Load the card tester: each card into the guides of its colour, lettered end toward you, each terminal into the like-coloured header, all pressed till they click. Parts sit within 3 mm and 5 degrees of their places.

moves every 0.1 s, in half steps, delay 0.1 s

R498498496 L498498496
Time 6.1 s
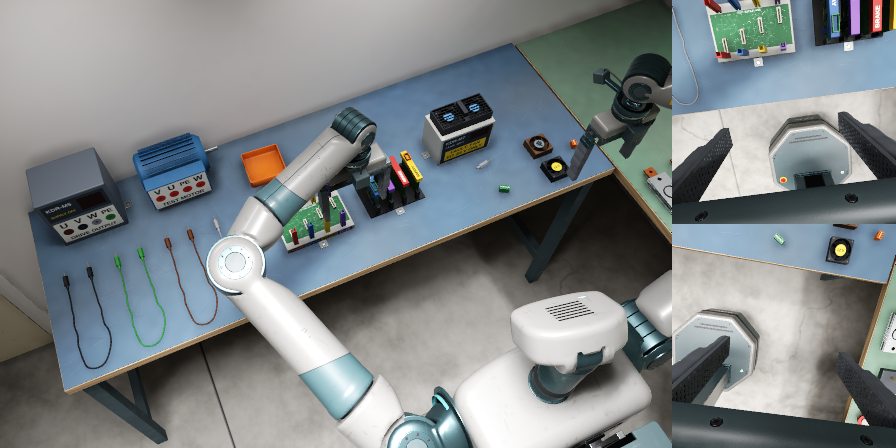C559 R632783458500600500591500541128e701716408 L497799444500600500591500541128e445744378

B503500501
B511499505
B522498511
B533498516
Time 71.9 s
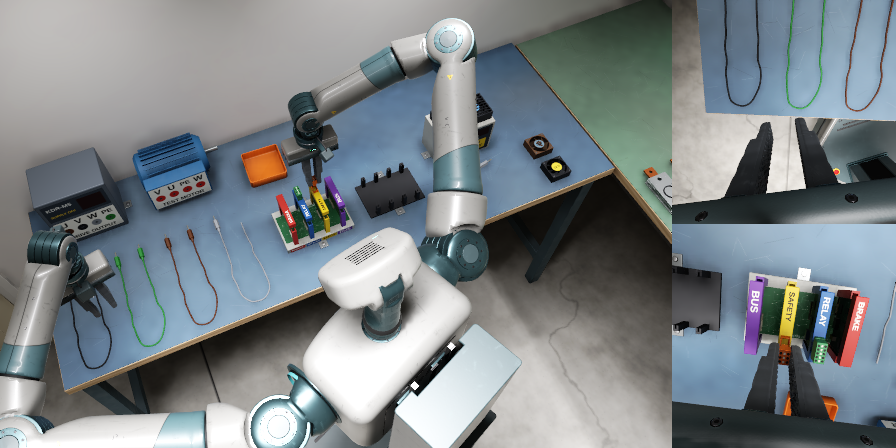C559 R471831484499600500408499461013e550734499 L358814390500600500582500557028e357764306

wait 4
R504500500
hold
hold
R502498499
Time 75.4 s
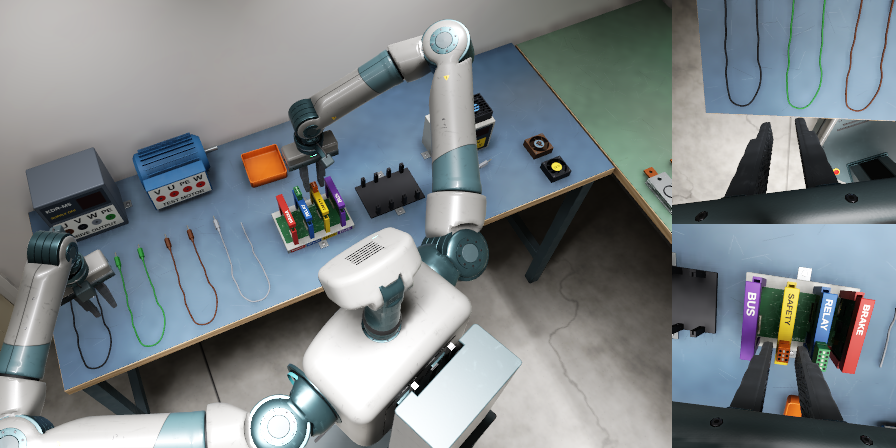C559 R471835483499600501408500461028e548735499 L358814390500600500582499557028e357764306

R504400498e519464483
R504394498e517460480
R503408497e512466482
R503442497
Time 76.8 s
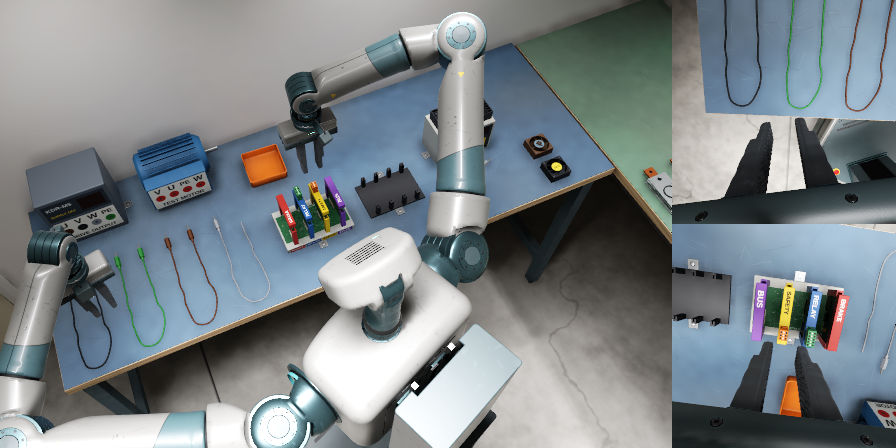C559 R471814483499600501408500461028e553727495 L358814390500600500582500557028e357764306

done
